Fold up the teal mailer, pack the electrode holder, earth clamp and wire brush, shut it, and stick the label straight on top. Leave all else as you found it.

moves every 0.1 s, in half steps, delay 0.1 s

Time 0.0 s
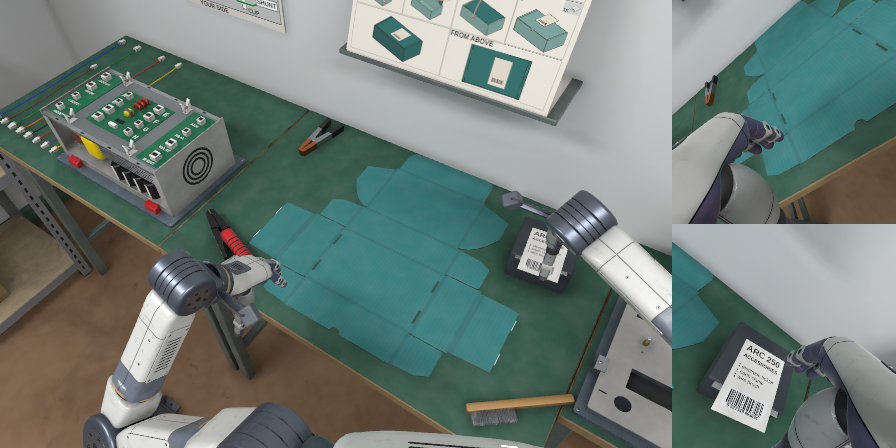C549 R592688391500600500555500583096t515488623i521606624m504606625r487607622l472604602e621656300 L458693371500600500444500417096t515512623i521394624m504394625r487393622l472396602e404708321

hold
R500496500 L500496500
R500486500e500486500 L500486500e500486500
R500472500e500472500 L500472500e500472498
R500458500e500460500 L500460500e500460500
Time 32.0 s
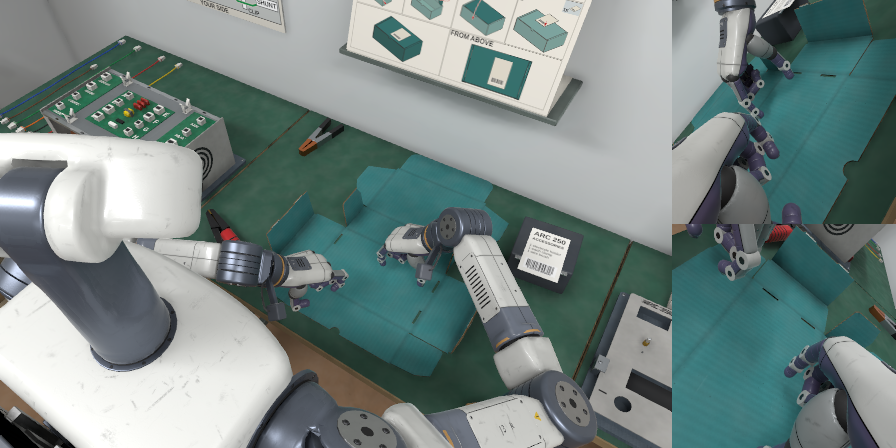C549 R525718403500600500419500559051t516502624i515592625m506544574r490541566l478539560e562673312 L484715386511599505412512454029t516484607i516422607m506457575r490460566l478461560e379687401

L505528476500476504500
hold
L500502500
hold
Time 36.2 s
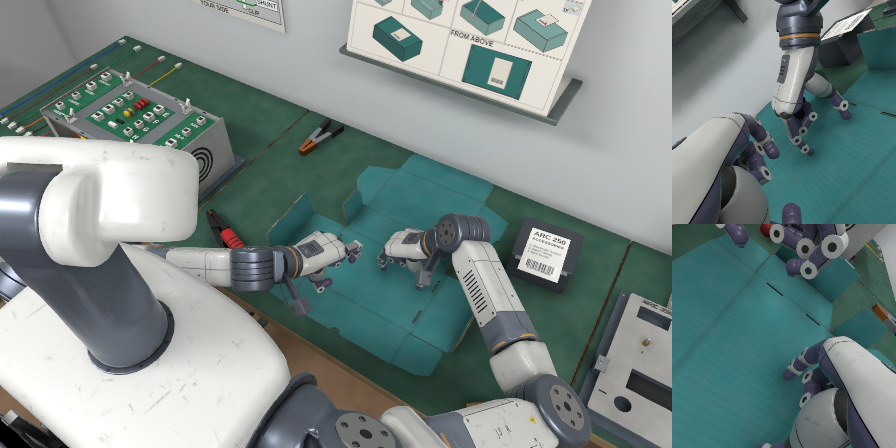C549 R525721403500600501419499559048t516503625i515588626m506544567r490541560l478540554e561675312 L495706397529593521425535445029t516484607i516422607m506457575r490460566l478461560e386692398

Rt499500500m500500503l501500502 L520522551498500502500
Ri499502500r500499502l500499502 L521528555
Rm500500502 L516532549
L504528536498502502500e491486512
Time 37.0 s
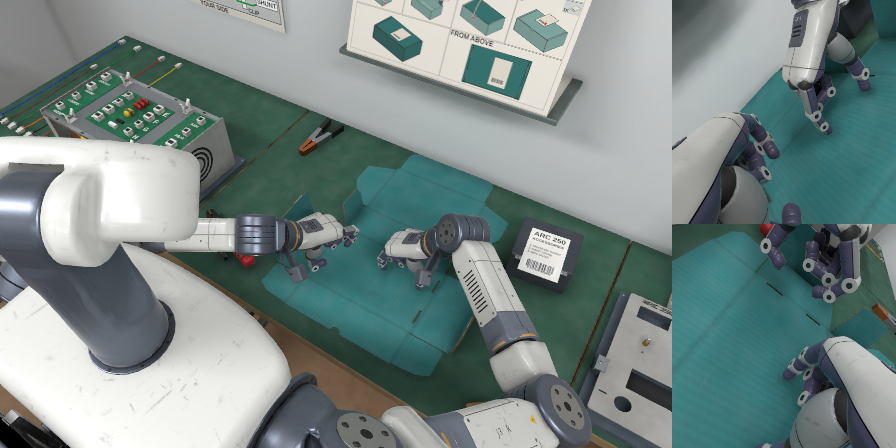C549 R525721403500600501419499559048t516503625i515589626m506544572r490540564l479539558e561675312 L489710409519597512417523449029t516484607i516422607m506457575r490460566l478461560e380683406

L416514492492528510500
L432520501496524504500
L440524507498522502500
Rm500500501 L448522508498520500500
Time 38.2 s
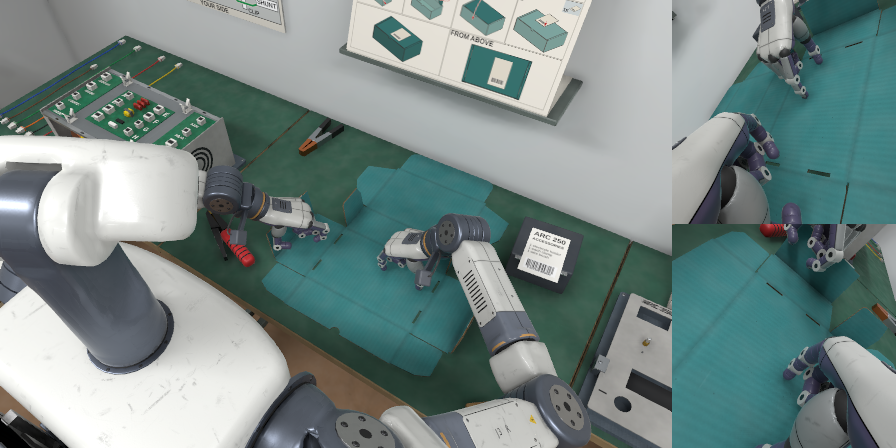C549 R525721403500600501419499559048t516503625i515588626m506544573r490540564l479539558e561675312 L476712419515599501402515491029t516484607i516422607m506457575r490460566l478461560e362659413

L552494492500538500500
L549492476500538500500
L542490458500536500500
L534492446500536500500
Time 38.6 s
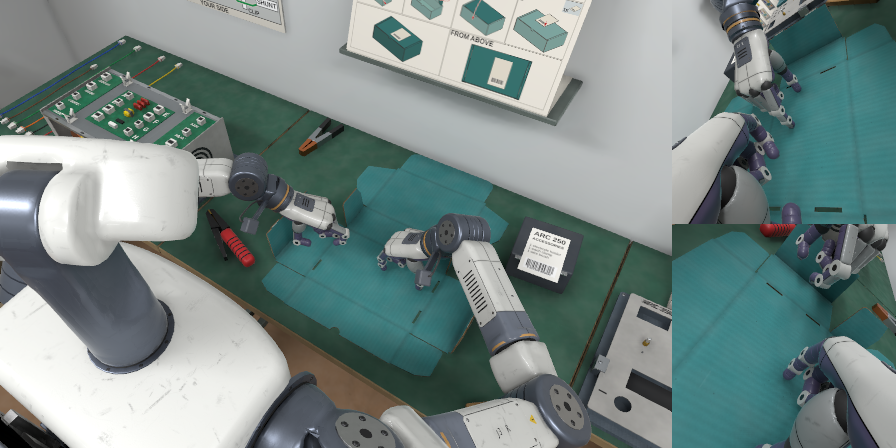C549 R525721403500600501419499559048t516503625i515588626m506544573r490540564l479539558e561675312 L486710415515599497403515518029t516484607i516422607m506457575r490460566l478461560e373660419

L523496439498538500500
L515504437498538500500
L507510440498534500500
L502514448500528500500
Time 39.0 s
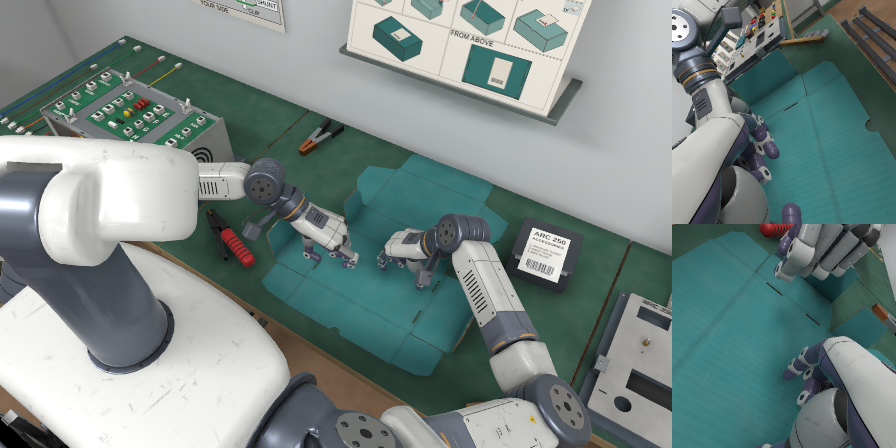C549 R525721403500600501419499559048t516503625i515588626m506544573r490540564l479539558e561675312 L490709401514599493411515544029t516484607i516422607m506457575r490460566l478461560e381663420

L501510470500516500500
hold
L502502502498500500500
hold
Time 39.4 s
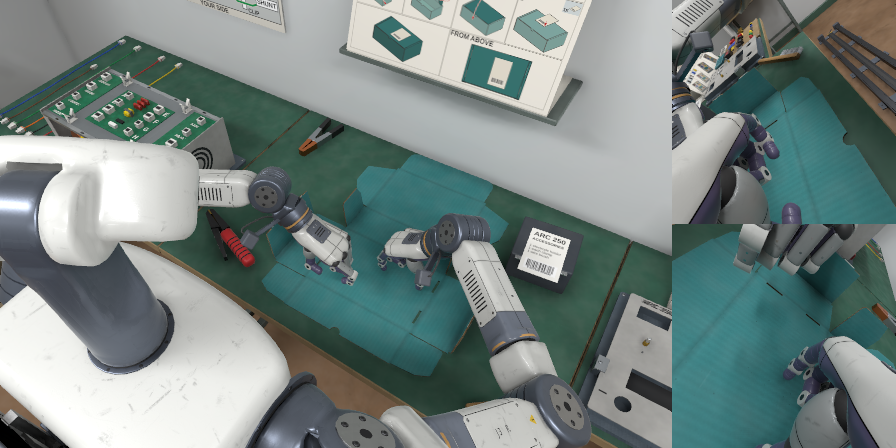C549 R525721403500600501419499559048t516503625i515588626m506544573r490540564l479539558e561675312 L490710395513599492416515552029t516484607i516422607m506457575r490460566l478461560e384664420

L502504502
L500510490500504500500
L495516476500508500500e500502500
L497512482
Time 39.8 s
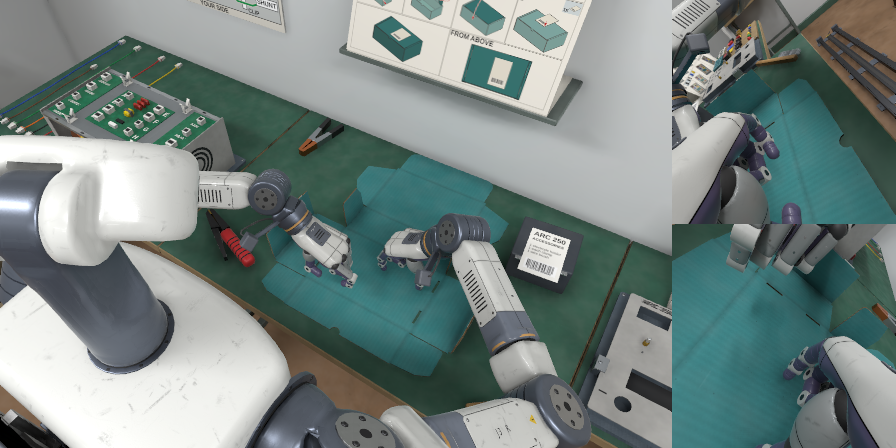C549 R525721403500600501419499559048t516503625i515588626m506544573r490540564l479539558e561675312 L489711393513599491417516554029t516484607i516422607m506457575r490460566l478461560e384665420

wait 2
L502502502
hold
L502506500498492502500
L500510498498478502500
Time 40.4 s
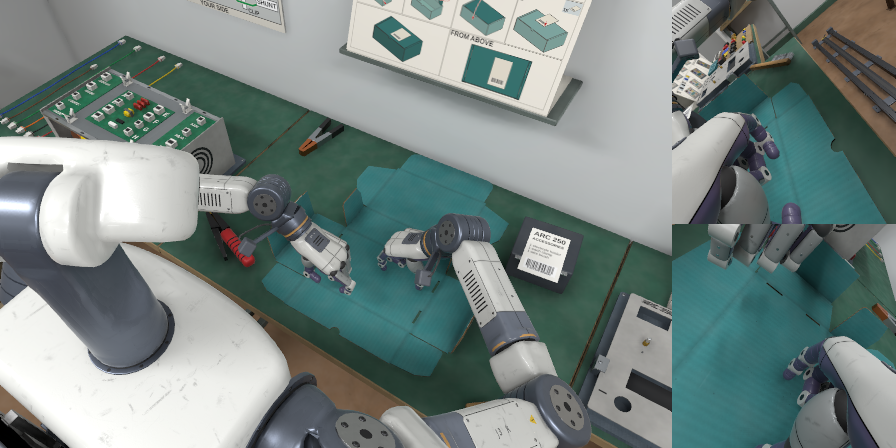C549 R525721403500600501419499559048t516503625i515588626m506544573r490540564l479539558e561675312 L489712391513599491418516555029t516484607i516422607m506457575r490460566l478461560e384665420

L498512494500468502500
L496512492500464502500
L498512492500464502500
L498512492500464502500
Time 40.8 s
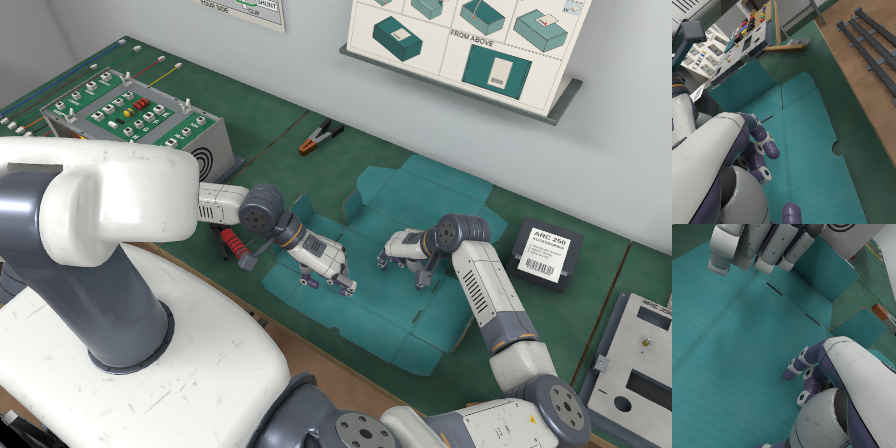C549 R525721403500600501419499559048t516503625i515588626m506544573r490540564l479539558e561675312 L488714390513599494408515537029t516484607i516422607m506457575r490460566l478461560e380666418

L498512492500464502500
L498512492500462502500
L500512492500464502500
L498514492500464502500
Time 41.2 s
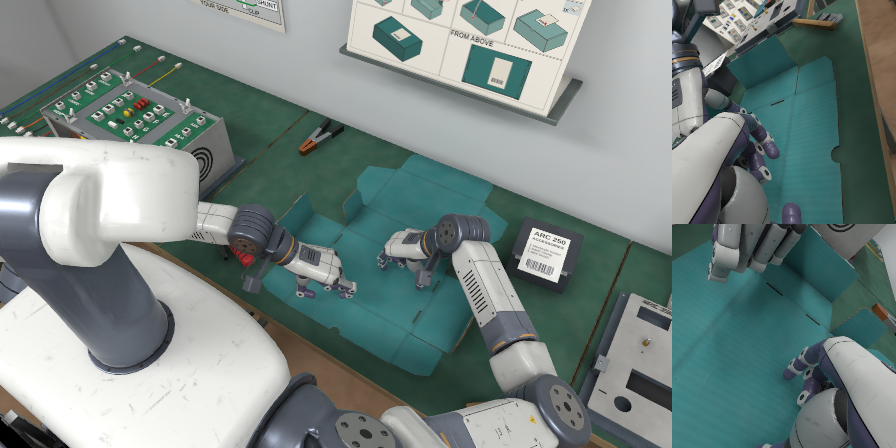C549 R525721403500600501419499559048t516503625i515588626m506544573r490540564l479539558e561675312 L487716387513599497402513511029t516484607i516422607m506457575r490460566l478461560e378672414

L498512492500464502500
L498512492500464502500
L500512494500464502500
L500512492500464502500
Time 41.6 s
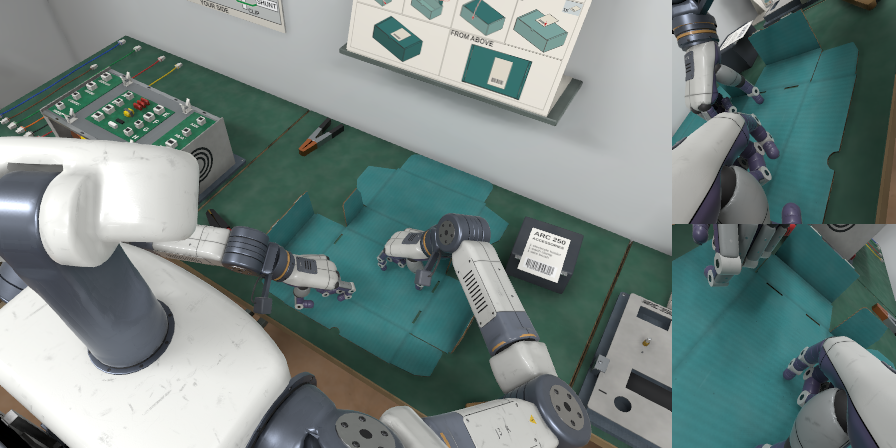C549 R525721403500600501419499559048t516503625i515588626m506544573r490540564l479539558e561675312 L486718385512599501402512485029t516484607i516422607m506457575r490460566l478461560e377681407

L500512492500464502500
L498514492500464504500e519538467
L498512492500464504500e523536467
L498512492500464502500e522536461
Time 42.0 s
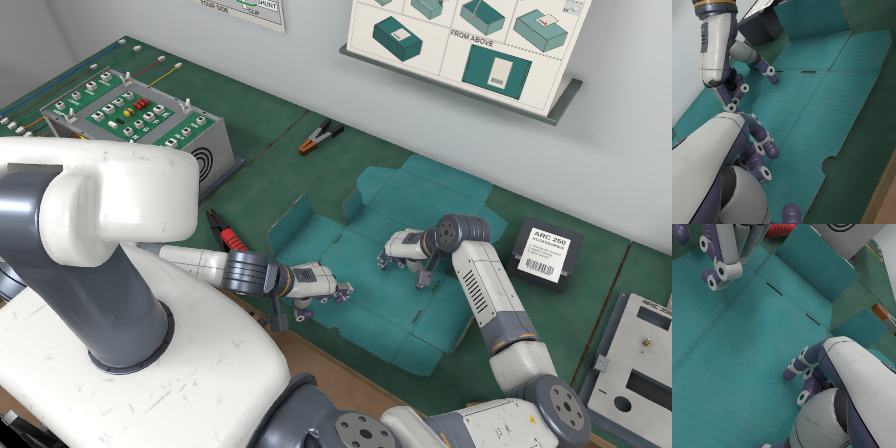C549 R525721403500600501419499559048t516503625i515588626m506544573r490540564l479539558e561675312 L485721383511599503410511459029t516484607i516422607m506457575r490460566l478461560e380690399

L500510496500472502500
L502506500500486502500
hold
hold
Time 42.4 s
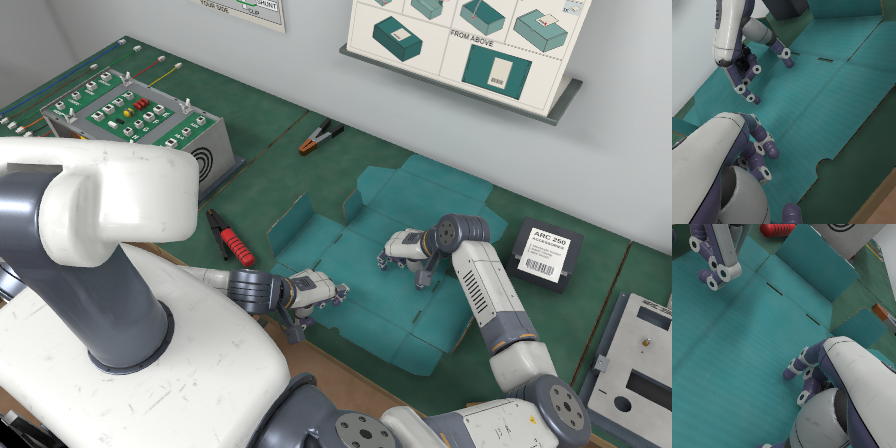C549 R525721403500600501419499559048t516503625i515588626m506544573r490540564l479539558e561675312 L485722382509599505419510442029t516484607i516422607m506457575r490460566l478461560e384695393

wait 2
L502504504
L504506506
hold
L502502504
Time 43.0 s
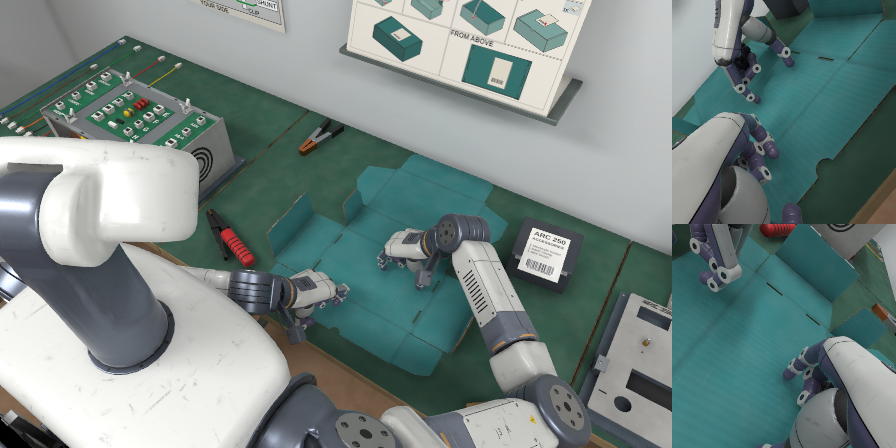C549 R525721403500600501419499559048t516503625i515588626m506544573r490540564l479539558e561675312 L485723382508600505419510442029t516484607i516422607m506457575r490460566l478461560e384695393

hold
hold
L502508502
L504516502
L504518502502498500500
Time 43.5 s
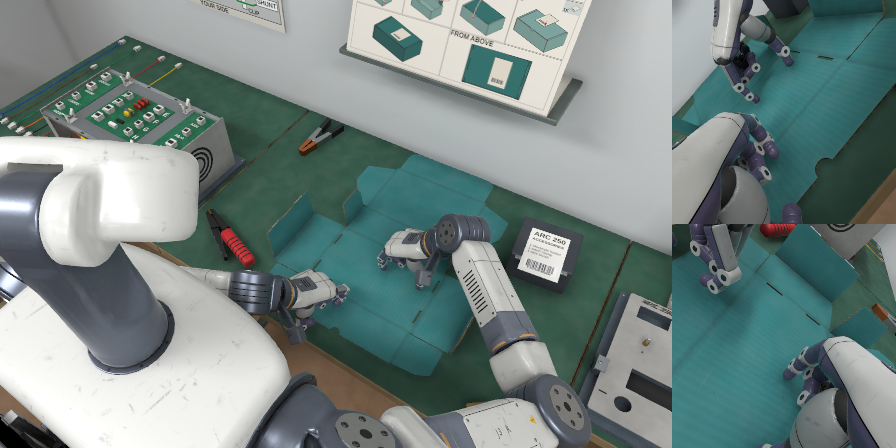C549 R525721403500600501419499559048t516503625i515588626m506544573r490540564l479539558e561675312 L485723382508600505419510442029t516484607i516422607m506457575r490460566l478461560e384695393

L504516502
L504514502
L504508504
L504506508
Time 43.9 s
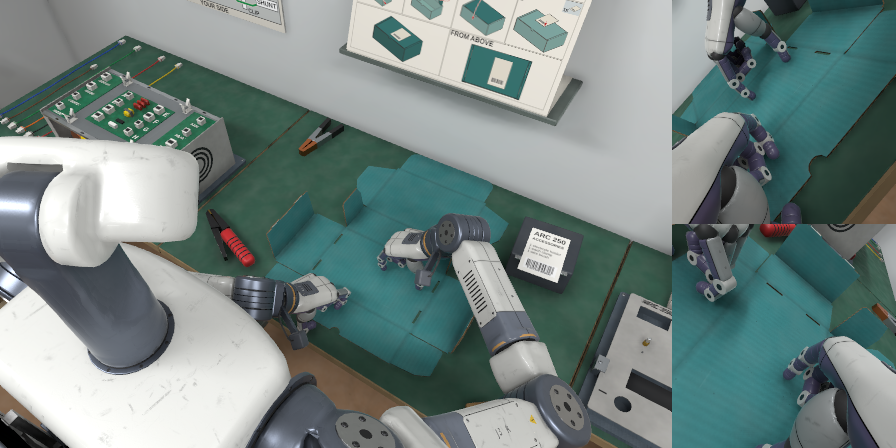C549 R525721403500600501419499559048t516503625i515588626m506544573r490540564l479539558e561675312 L485726382509599506420511441029t516484607i516422607m506457575r490460566l478461560e383696391

L509506514
L511504516
L511504516
L509504514
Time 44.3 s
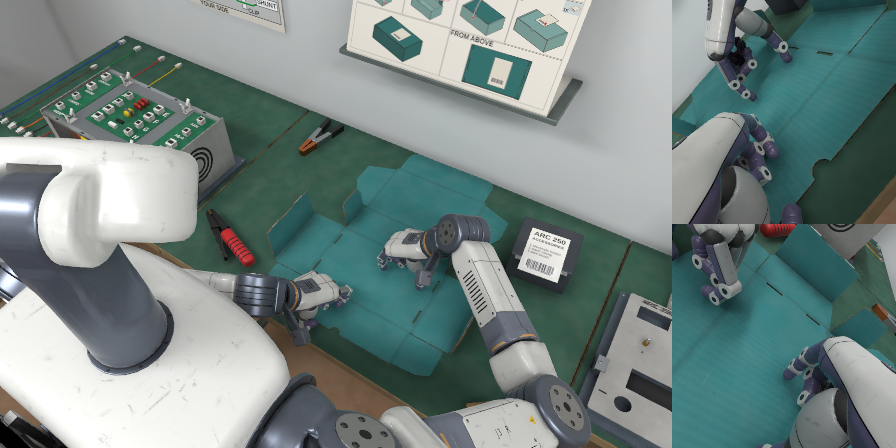C549 R525721403500600501419499559048t515503625i515588626m506544573r490540564l479539558e561675312 L486726383508599506420510442030t516485607i516422607m506457575r490460566l478461560e384696392

hold
R504526498 Lt499498499
Lt499497499
hold
L506504510504500496500t499496499
L506502510506500492500
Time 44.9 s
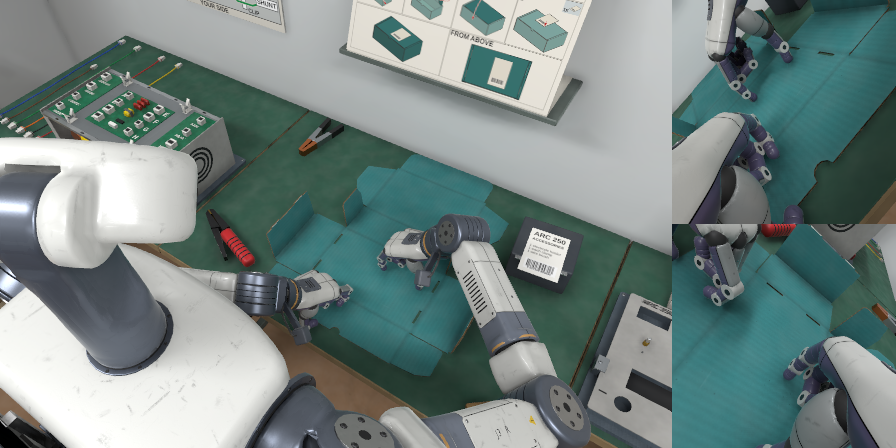C549 R525721403500600501419499559048t515503625i515588626m506544573r490540564l479539558e561675312 L486726384508599506420510442031t517486607i516422607m506457575r490460566l478461560e385696392

L506498510513500483500
L504494510519500475500t498495498
L504494508521500473500
L504492508517500475500t497494498e467496485
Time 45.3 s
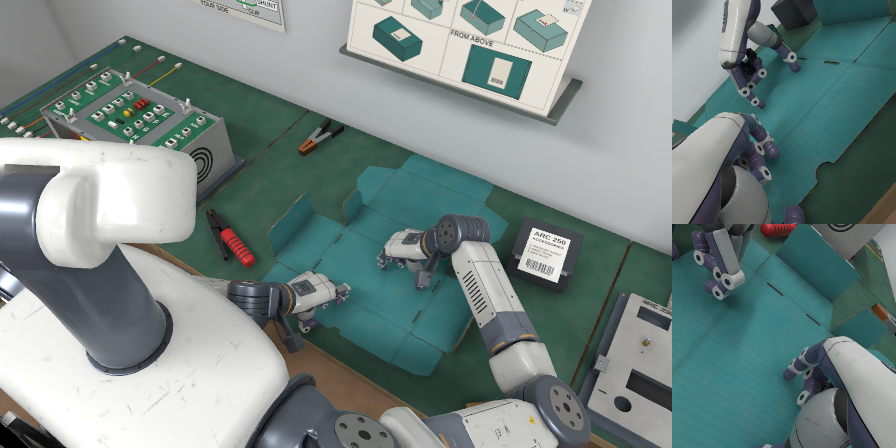C549 R525721403500600501419499559050t515502625i515590626m506544573r490540564l479539558e561675312 L486724384519597514421524443031t517486608i516422607m506457575r490460566l478461560e379696390

L506492510511500483500t497495498
L508490510
Rt501503500i501498500m500500499 L508486510
Rt501504500i501497500m500500498r500500499l500500499 L508482510t498496498
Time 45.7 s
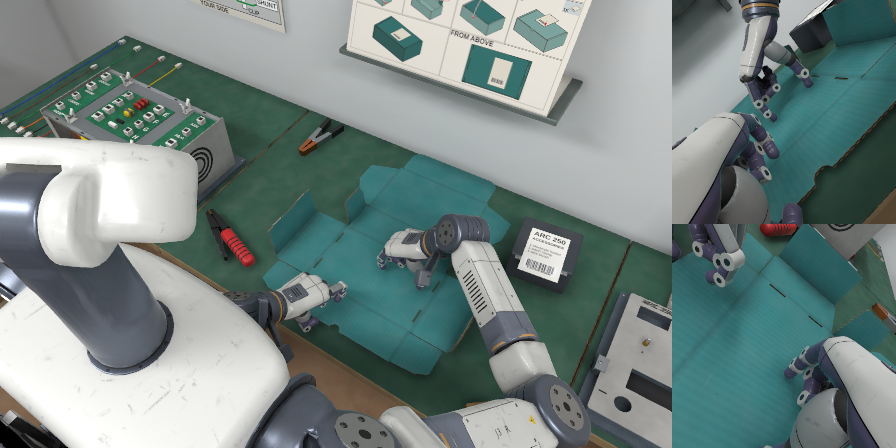C549 R525722403500600501419499559051t514502624i515591626m506544573r490540564l479539558e561675312 L487722384530593522425537446029t516484607i516422607m506457575r490460566l478461560e375696387

L509478512
Rt501503500i501498500m500500498r500501498 L511476514
L509484512t499499499
Rt500502501i500499501 Lt501503501
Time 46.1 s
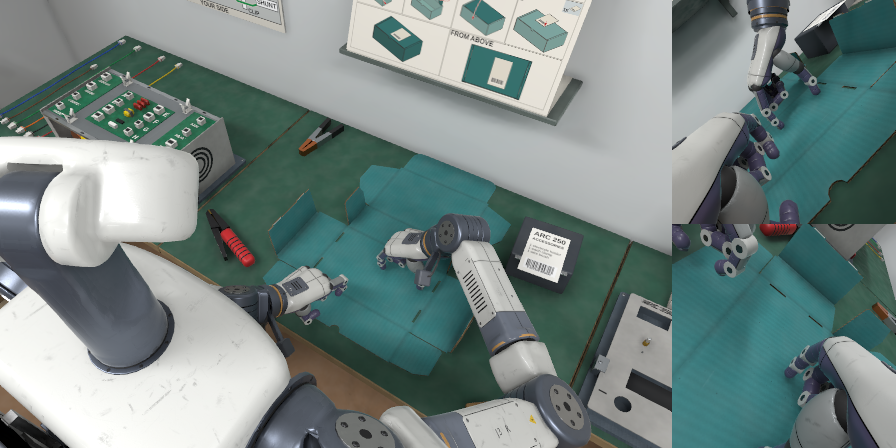C549 R525722404500600501419500559051t515502624i515591625m506544571r490540563l479539557e561675312 L488718385530593522425538446026t514481606i516422607m506457575r490460566l478461560e376695389

Rm500500501r500500501
hold
Rt500501500l500500501 L502504502498500502500
Rt500505500i500496500 L500512496492500510500
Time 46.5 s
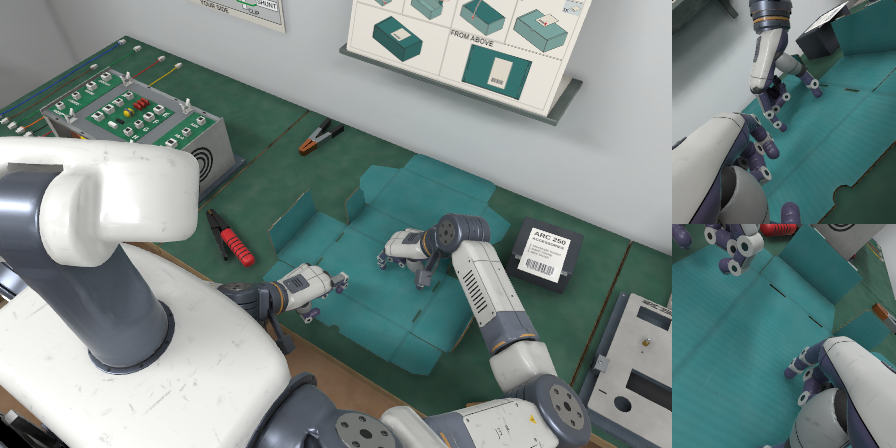C549 R525722403500600501419499559051t515502625i515591626m506544571r490541563l479539557e561675312 L488717386530593522425538446029t515483607i516422607m506457575r490460566l478461560e376695389

Rt501509500i501492500m500500498r500500498l500501498 L496518492487500519500
Rm500500497r500500497l501501497 L496522490483500523500
Rt501507501i501494501 L496524490483500523500
Rt501505501i501495501m500500497r500500497l500501498 L498528494485500521500e523500511
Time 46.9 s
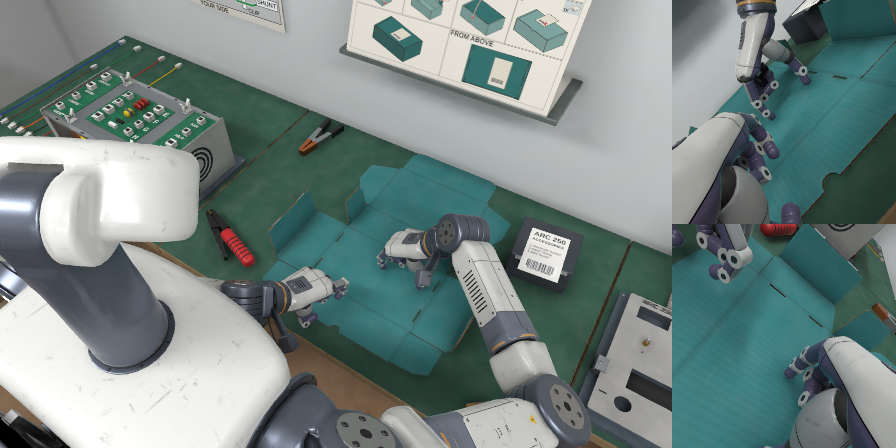C549 R525722403500600501419499559051t515502624i515591625m506544570r490541562l478540556e561675312 L486720383520597515422525443029t515483607i516422607m506457575r490460566l478461560e380696390

Rt500504501i500497501r500501499l500500499 L498532498489500517500
Rt500503500m500500499 L502524504492500510500
Ri500498500m500500502r500500502l501499501 L504514506
Rt501506500i501495500m500500502 L506508510
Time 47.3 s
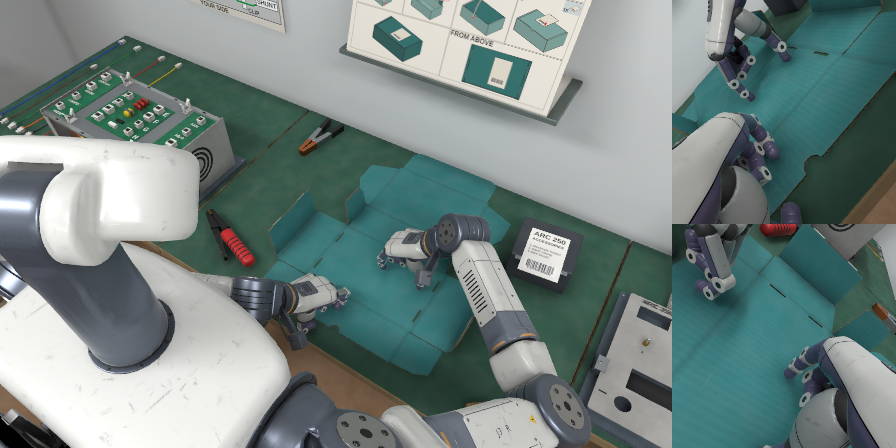C549 R525722403500600501419499559051t515502624i514591626m506544567r490541560l478540554e561675312 L485726382508599506419510442029t515483607i516422607m506457575r490460566l478461560e383696391

Rm501500500r499500500 L509508514t501501500
Rt501505501i501496501m500500499r500500499 L511508518
Rt501504501i501497501 L511508518502500498500
Rt501503501m500500501r500500501 L509506514509500488500
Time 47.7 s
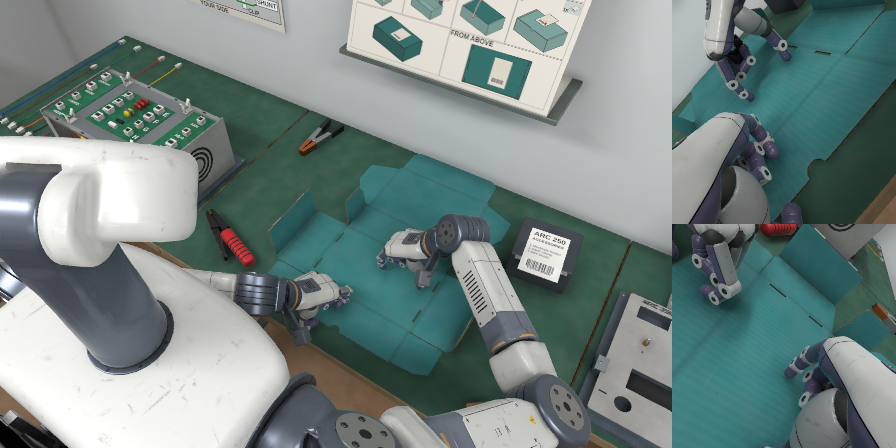C549 R525722403500600501419499559051t515502624i514591625m507544568r490541561l479540555e561675312 L486726384508600506419510442029t516484607i516422607m506457575r490460566l478461560e385696392

Ri501498500m500500502l500500501 L502502508517500477500
Ri501497500 L502500506519500473500
Rt501506500i501495500 L502502506519500475500t499498500
Rt501505500m500500499r500500499l500500499 L504504508513500483500
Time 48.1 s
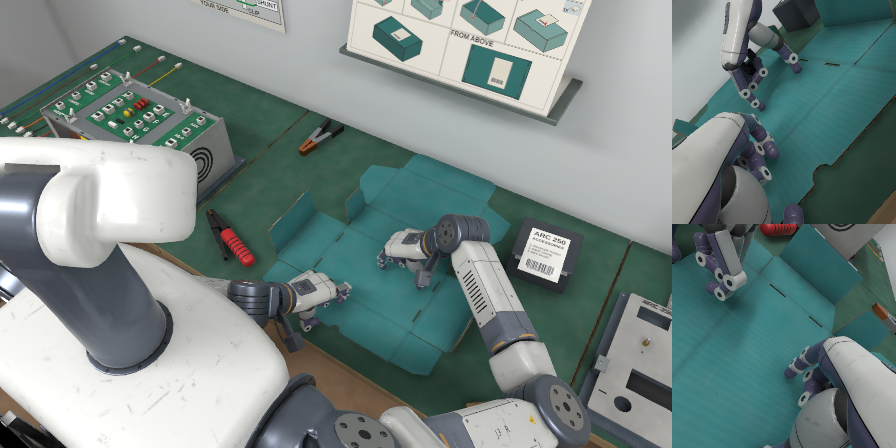C549 R525722403500600501419500559051t514502624i514591625m506544570r490541562l479540556e561675312 L487725384520597514421524443031t517486607i516422607m506457575r490460566l478461560e379696389

Rt501504500i501497500 Lt499497499
Rt501503501i501498501 L506508510t498497499
Rm500500501r500500501l501500501
Rt501502501i501499501m500500502r500500502 L506508510504500496500
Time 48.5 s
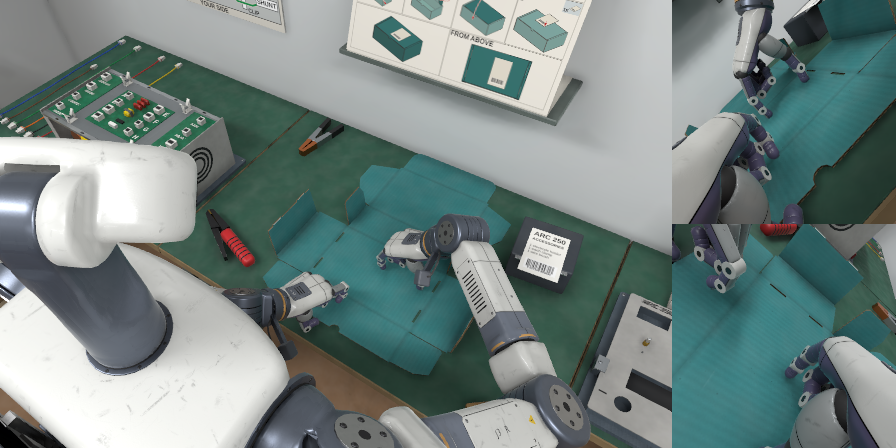C549 R525722403500600501419500559051t514502624i514591625m506544569r490541561l478540555e561675312 L487724384526595519423532445031t517485607i516422607m506457575r490460566l478461560e376696387

Ri501499500l501500502 L506504508508502490500t498497499
Rt501505500i501496500l500500501 L504498508511504485500e480492499
Rt501509500i501491500m500500498r500500498l500501499 L504494508513502479500
Rt501508500i501492501m500500497l500500498 L504490508517502477500t498496499
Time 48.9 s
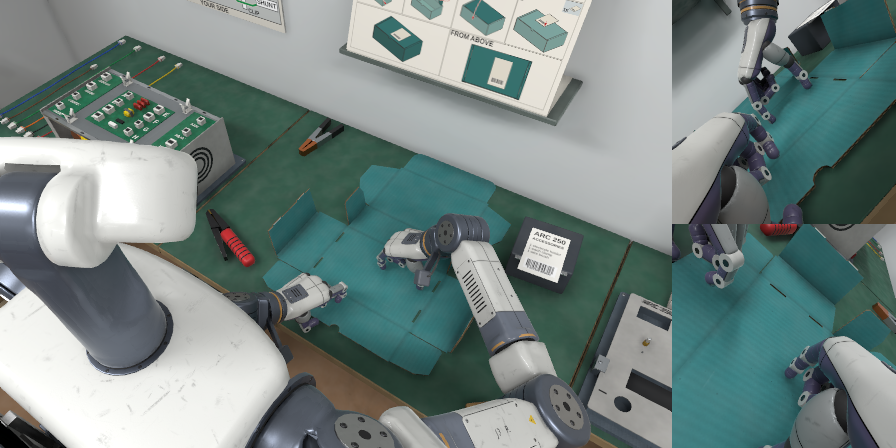C549 R525722403501600501419500559051t514502624i514591625m506544571r490541563l479539557e561675312 L487723384533592523425540448031t516485608i516422607m506457575r490460566l478461560e374695387

Rt501506501i501494501r500500497 L504488508519500475500
Rt501505501i501496501m500500498r500501498l500500498 L504488508517500475500t498495498
Rt501503500i501497500r500500499l500501499 L504492508511502483500
Ri501498500m500500501r500500501l500500501 L504496508
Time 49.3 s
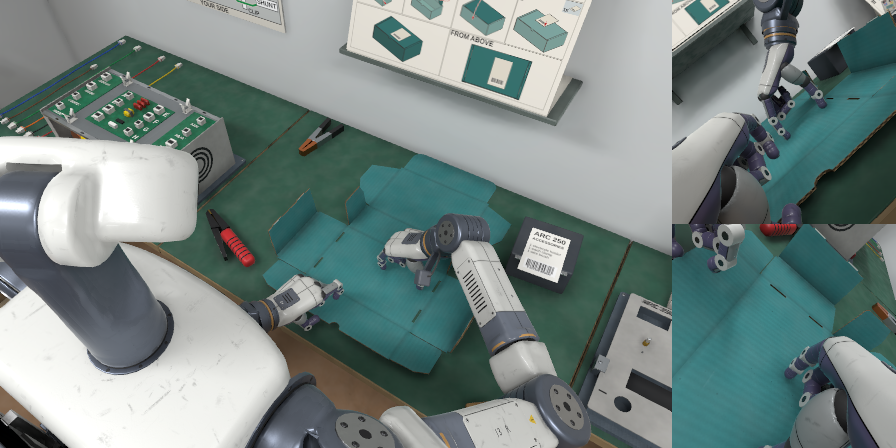C549 R525722403500600501419500559050t514502625i514591625m506544567r490541560l478540554e561675312 L487720384547582532432557453029t516484607i516422607m506457575r490460566l478461560e368695382

Rt501502500i501499500m500500502r500499502l501500502
Rm500500503r500500503
Rt501502501m500500503r500500502l501500502 L506498508502500498500
Ri501499501r500500502 L506492510506500492500
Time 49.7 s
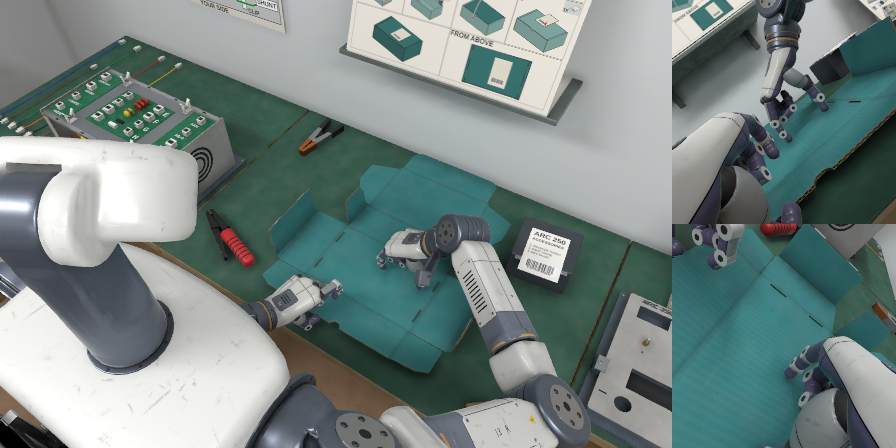C549 R525722403500600501419500559051t514502624i514591625m506544570r490541562l479540556e561675312 L487720384548581533433558454029t516483607i516422607m506457575r490460566l478461560e367695382

Rt501501500m500500502 L504486510511500483500t499498499
Ri501500500l500499501 L506480510513500483500
Rr500500501 L508478510509500486500t498498499
Rm500500501 L511474514
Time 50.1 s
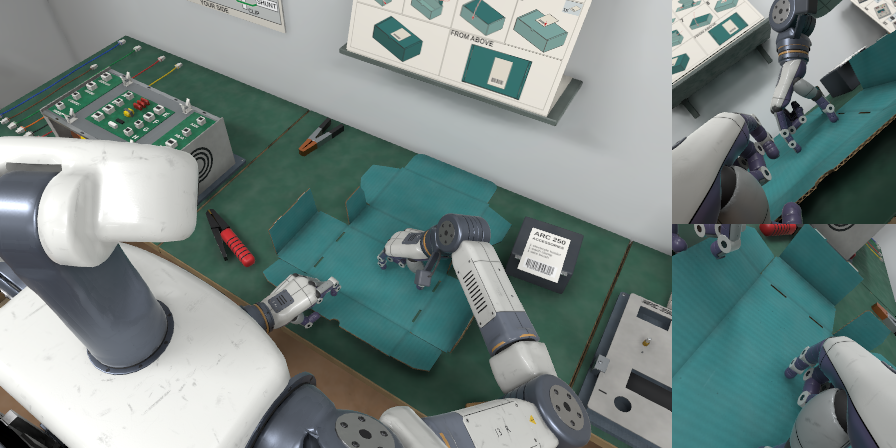C549 R525722404500600501419499559051t514502624i514591625m506544572r490541563l479539558e561675312 L487717385555575538438567458029t516484607i516422607m506457575r490460566l478461560e365695380

Rl500500501 L513476515504500496500
L511484514t499498499
hold
hold
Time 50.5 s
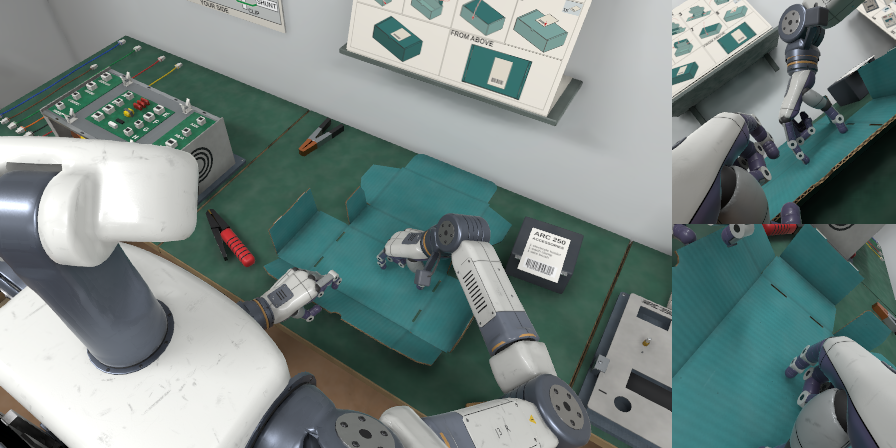C549 R525722404500600501419500559051t514502624i514591625m506544573r490541564l479539558e561675312 L488713386557573539440569459029t515483607i516422607m506457575r490460566l478461560e365695380

hold
L515488521492500510500t499499499e519496529
Rr500499501 L526476535485500521500e538494552
L532474543483502527500
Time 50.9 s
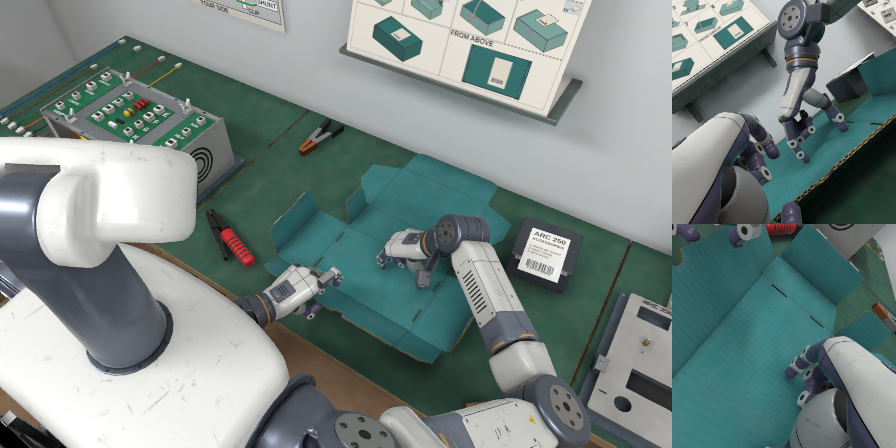C549 R525722403501600501419500559051t514502624i514592625m506544573r490541564l479539559e561675312 L489711387553577536437564456029t516483607i516422607m506457575r490460566l478461560e367694382

L534480544481502529500
L536486546481500529500
L536488546483500527500
L534494550487500519500t499500500
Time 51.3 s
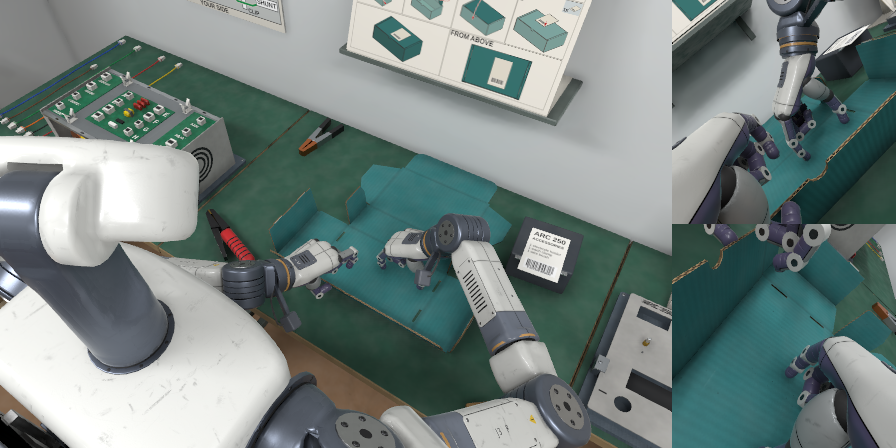C549 R525722404500600501419500559051t514502624i514591625m506544573r490540565l479539559e561675312 L495708395536590525426544449028t516483606i516422607m506457575r490460566l478461560e379693394

L531502555493502512500
L525514561496500508500t499501500
L521524563498500504500e505482524
L513534555e497486516
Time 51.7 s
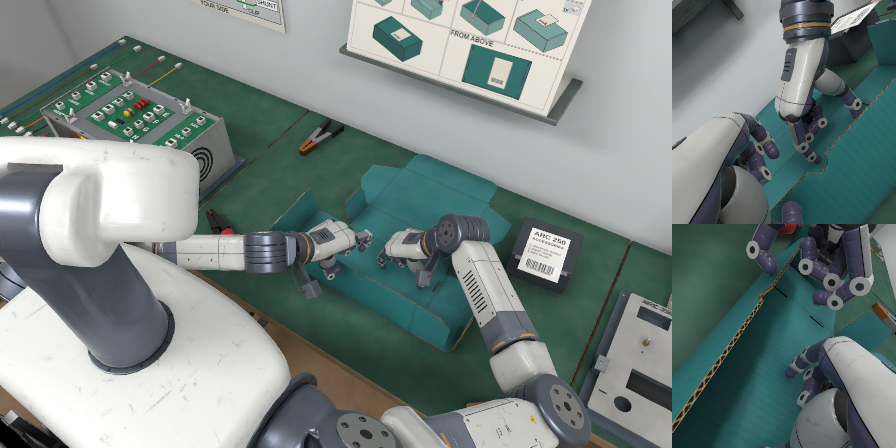C549 R525722404500600501419500559051t514502624i514592625m506544573r490540565l479539559e561675312 L500709405528594519422534447029t516484607i516422607m506457575r490460566l478461560e387690402

L502530544498502502500e488486511
L465508526493508512500e465466524
L426486511487516521500t498500500e438438537
L404488496487524523500e413422532
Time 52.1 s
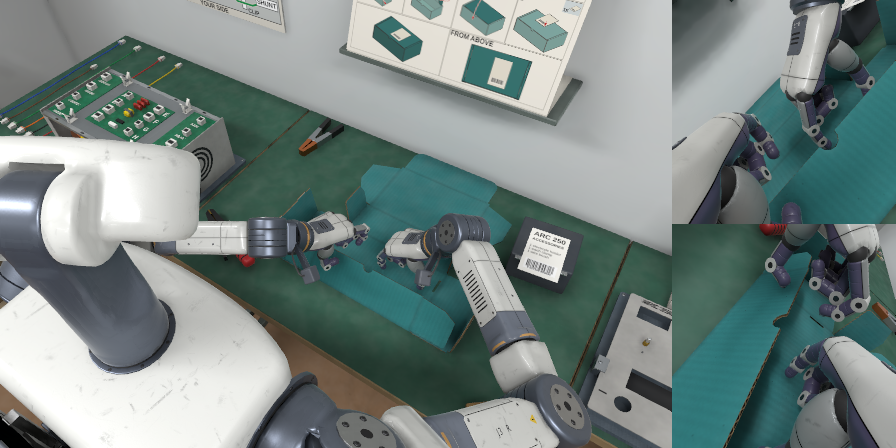C549 R525722404500600501419500559051t515502624i515592625m506544573r490540565l479539559e561675312 L496712412523596515418527449029t516484607i516422607m506457575r490460566l478461560e385685406

L399502489491530518500e403418519
L412514494494528510500
L432520503496524504500
L440522509498522502500
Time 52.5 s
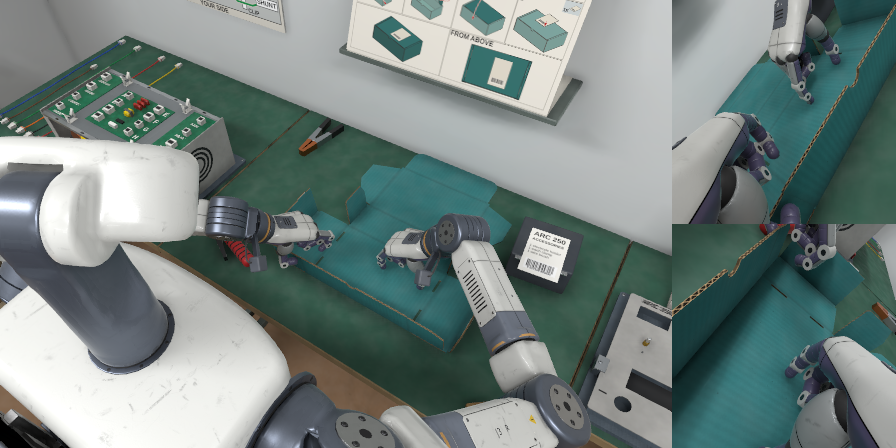C549 R525722404500600501419500559051t515502624i514591625m506544573r490540565l479539559e561675312 L476712410515599506408516465029t515484607i516422607m506457575r490460566l478461560e366669410

L446520510498520500500t501500500
L475506521498516500500
L508492534500512500500
L526486539500512500500
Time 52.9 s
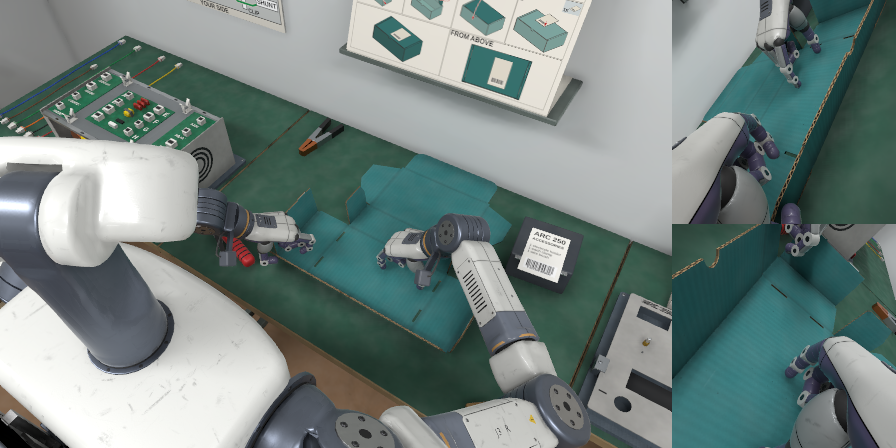C549 R525722404500600501419500559051t514502624i514591625m506544573r490540565l479539559e561675312 L468714413515599504404516477029t515484607i516422607m506457575r490460566l478461560e355659409

L532490539498514500500
L538494534498518500500
L545496530500522502500
L551496520500530502500
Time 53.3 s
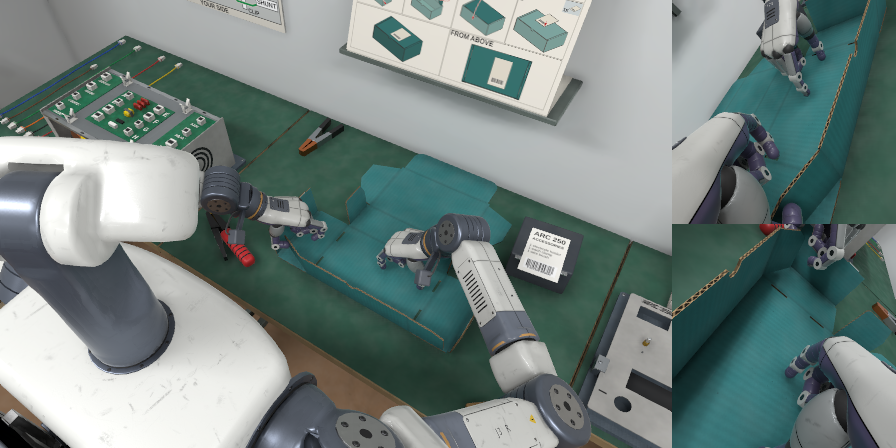C549 R525722404500600501419500559051t515502624i514591625m506544573r490540565l479539559e561675312 L475712420515599501402515489030t516484607i516422607m506457575r490460566l478461560e361658413

L552496506500534500500
L552492490500536498500
L549490474500538500500
L542490458500538500500
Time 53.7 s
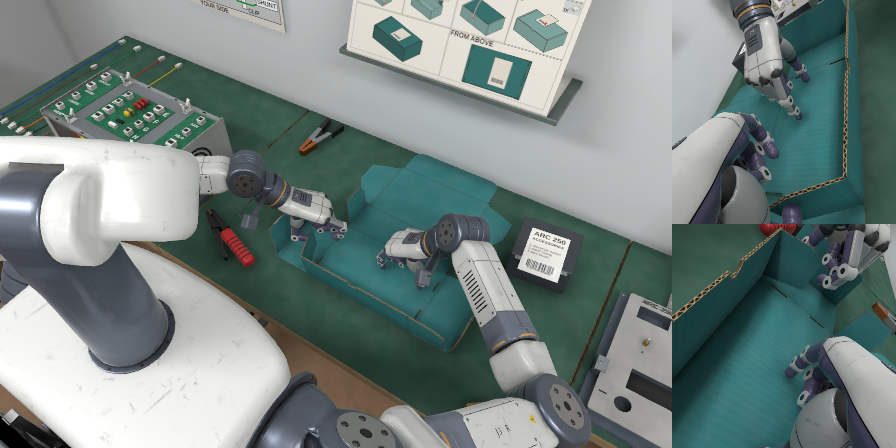C549 R525722404500600501419500559051t515502624i515591625m506544573r490540565l479539559e561675312 L485710419515599498402515514030t516484607i516422607m506457575r490460566l478461560e372659419

L533492444500538500500
L521496437500538500500t500499500
L513502433498536500500e530506507
L505510438498532500500
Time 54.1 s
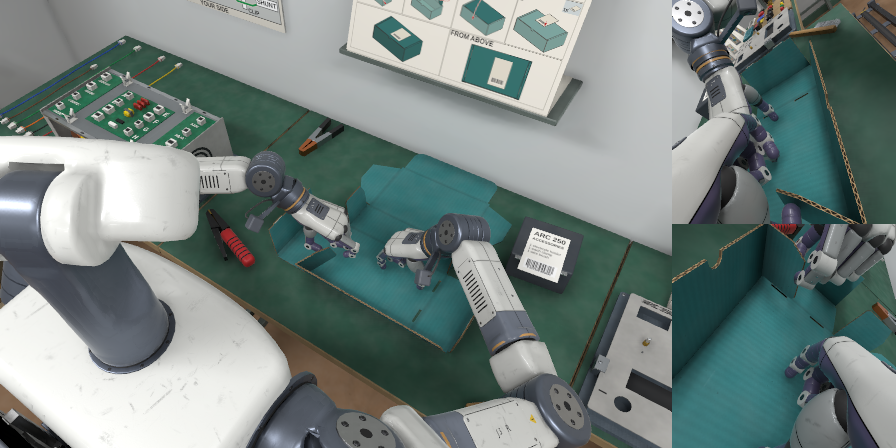C549 R525722404500600501419500559051t515502624i515591625m506544573r490540565l479539559e561675312 L491709407514599494410515541029t515484607i516422607m506457575r490460566l478461560e381661421

L500516446500528500500
L494518454500520500500
L492518464498512502500t501500499
L495512482498506502500
